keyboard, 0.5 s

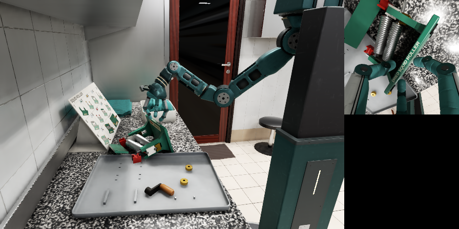R -82 347 954, -12 99 -6, 87 13 47, 44, tips 0 -22 152, 30 17 153, -30 17 153. Base. Camera 1358, 0 33 94, 100 -1 0

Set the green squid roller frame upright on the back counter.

> d9 f30 w8 x1
